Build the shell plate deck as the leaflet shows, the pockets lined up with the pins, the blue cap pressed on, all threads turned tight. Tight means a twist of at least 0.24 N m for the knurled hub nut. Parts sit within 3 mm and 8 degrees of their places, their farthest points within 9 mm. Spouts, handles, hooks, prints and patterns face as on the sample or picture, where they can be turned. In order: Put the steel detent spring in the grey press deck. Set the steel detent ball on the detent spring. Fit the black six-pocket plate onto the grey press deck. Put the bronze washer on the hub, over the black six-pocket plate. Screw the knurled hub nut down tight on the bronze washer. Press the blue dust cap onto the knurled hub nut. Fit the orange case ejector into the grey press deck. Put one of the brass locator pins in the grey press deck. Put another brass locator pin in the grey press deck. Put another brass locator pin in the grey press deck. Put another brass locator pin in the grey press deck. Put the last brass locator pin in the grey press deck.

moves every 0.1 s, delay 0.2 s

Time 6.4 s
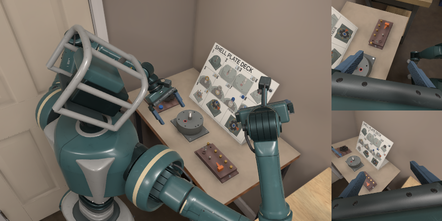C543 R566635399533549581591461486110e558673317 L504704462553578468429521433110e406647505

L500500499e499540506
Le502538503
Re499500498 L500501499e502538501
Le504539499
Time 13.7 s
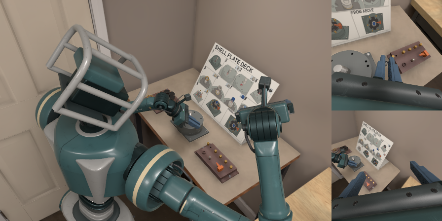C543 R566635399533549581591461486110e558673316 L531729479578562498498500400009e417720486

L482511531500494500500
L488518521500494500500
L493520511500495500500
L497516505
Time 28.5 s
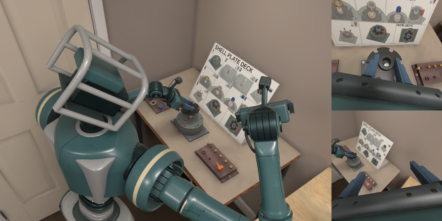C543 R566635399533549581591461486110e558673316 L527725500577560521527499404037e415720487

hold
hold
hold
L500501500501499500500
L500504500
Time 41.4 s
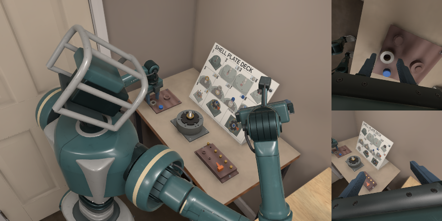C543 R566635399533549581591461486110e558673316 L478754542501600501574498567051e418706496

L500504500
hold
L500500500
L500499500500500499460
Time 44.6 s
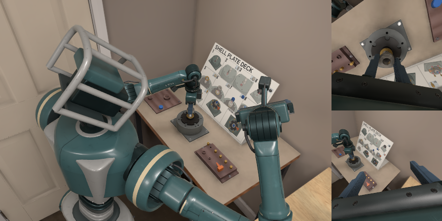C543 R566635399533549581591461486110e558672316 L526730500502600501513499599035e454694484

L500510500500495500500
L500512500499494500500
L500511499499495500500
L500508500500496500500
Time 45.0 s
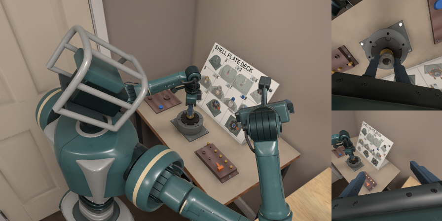C543 R566635399533549581591461486110e558672316 L526734499502600501507499600035e453696484

L500504500
hold
hold
L500501500500517500500
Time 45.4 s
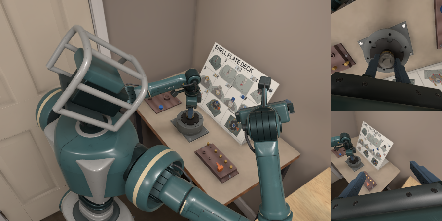C543 R566635399533549581591461486110e558672316 L526736499502600500503500600035e453697483

L500501500500535500500
L500501501500546500500
L500501501500552500500
L500501501500555500500
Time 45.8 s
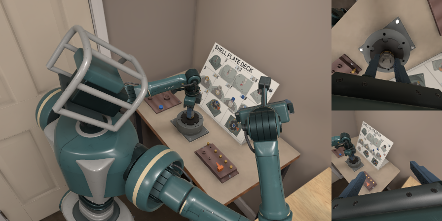C543 R566635399533549581591461486110e558673316 L526736499502600500545499589035e453695484

L500501501500555500500
L500501501500555500500
L500501501500555500500e499497502
L500501501500555500500
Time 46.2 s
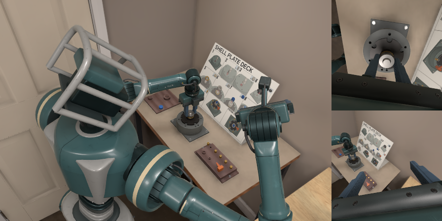C543 R566635398533549581591461486110e558673316 L526736499502600500596498527035e452692487

L501501501500555500500
L501501501500555500500
L501501501500555500500
L500501501500555500500
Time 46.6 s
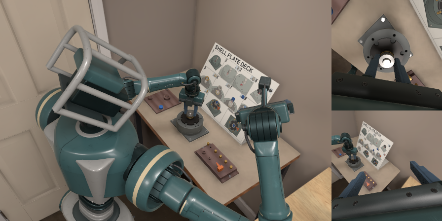C543 R566635398533549581591461486110e558672316 L526736499502600501585499447035e452689487

L500501501500555499500
L500501501500555500500
L500501501500555500500
L500501501500555500500
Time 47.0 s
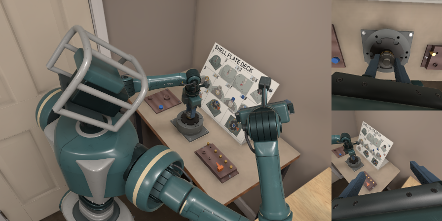C543 R566635398533549581591461486110e558673316 L527737499502600501517500402035e451687489

L500501501500555500500
L500501501500555500500e500499500
L500501501500555500500
L500501501500555500500
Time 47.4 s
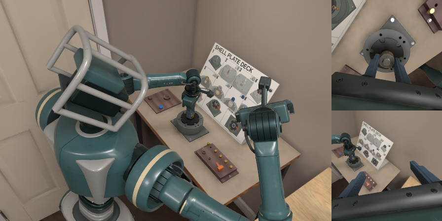C543 R566635398533549581591461486110e558673316 L527737499502600501439502421035e451685489

L500501501500555500500
L499501501500555500500
L499501502500555500500
L499501502500555500500
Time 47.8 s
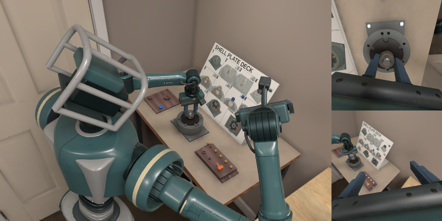C543 R566635398533549581591461486110e558673317 L526737499502600500400502492035e450684490

L499501502501555500500
L499501502501555500500
L499501502500554500500
L499501502500549501500
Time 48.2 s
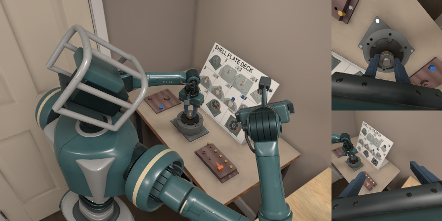C543 R566635398533549581591461486110e558673317 L526737499503600500427502569035e450682491

L499501502501541500500
L500501502501524500500
hold
hold
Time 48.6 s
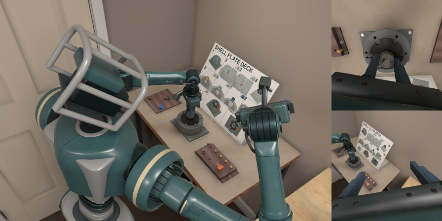C543 R566635398533549581591461486110e558673317 L526737499502600500478500598035e450681491

L499501502500500500500
hold
hold
L500501502501499501510
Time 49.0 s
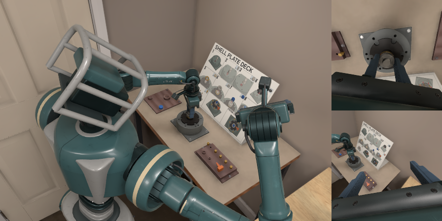C543 R566635398533549581591461486110e558673317 L526737499503600500479501598035e450681491

hold
L500500500500500500500
hold
hold
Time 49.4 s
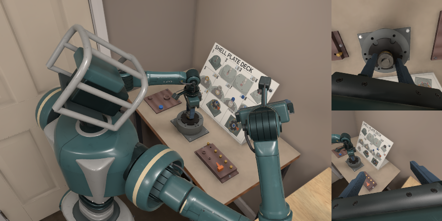C543 R566635399533549581591461486110e558673317 L526737499502600501478500598045e450681491

L501500500
L502500500500497500500
L501500500500483500500e501506498
L500500500500466500500
L500501500500455500500
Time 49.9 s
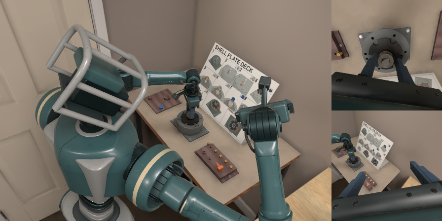C543 R566635399533549581591461486110e558673316 L526737499502600501473500596045e451682491

L500500500500448500500
L500500500500445500500
L500500500500445500500
L500500500500445500500
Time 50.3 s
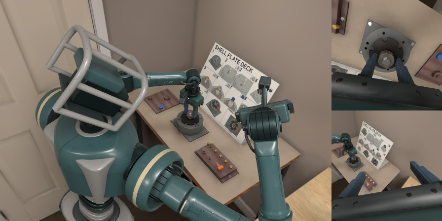C543 R566635399533549581591461486110e558673316 L526737499502600500417501556045e451683490

L500500500500445499500
L500500500500445500500
L500500500500445500500
L500500499500445500500
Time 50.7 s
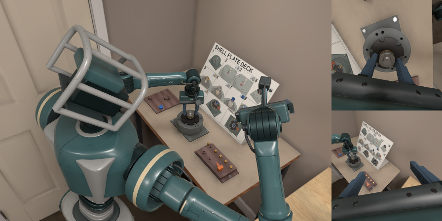C543 R566635399533549581591461486110e558673316 L526737499502600500403502477045e451684490

L500500500500445500500e500506498
L500500500500445500500
L500501499500445500500
L500500500500445500500
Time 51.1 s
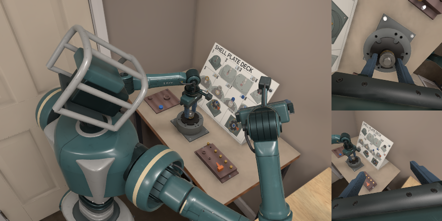C543 R566635399533549581591461486110e558673316 L526737499502600500452501412045e451686489

L500500500500445500500
L500500500500445500500e501507497
L500500499500445500500
L500500499500445500500
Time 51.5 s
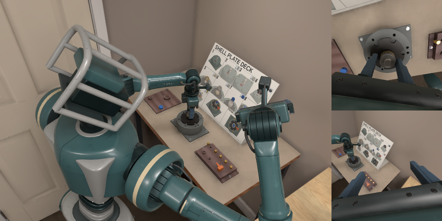C543 R566635399533549581591461486110e558673316 L526737499502600500543499409045e451688489

L500500500500445500500
L500500500500445501500
L500500500500446501500
L500500500500446500500
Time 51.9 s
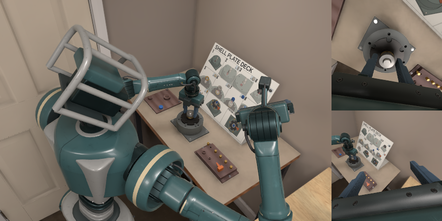C543 R566635399533549581591461486110e558673316 L526737499502600500592498461045e451690487

L500500500500445500500e502509495
L500501500500444500500
L500501499500445500500
L500500500500445500500
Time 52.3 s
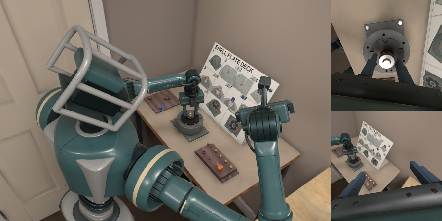C543 R566635399533549581591461486110e558673316 L526737499502600500591498542045e452694486

L500500500500446501500
L500500499500451501500
L501500499500460500500
L500500500500476500500
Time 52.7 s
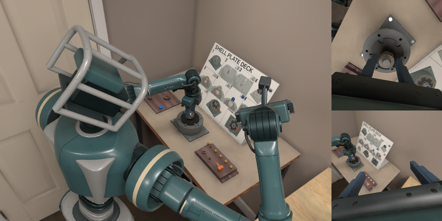C543 R566635399533549581591461486110e558672316 L526737499502600500531499595045e453696484

hold
hold
L500500500500500500460
L500500500500500500460
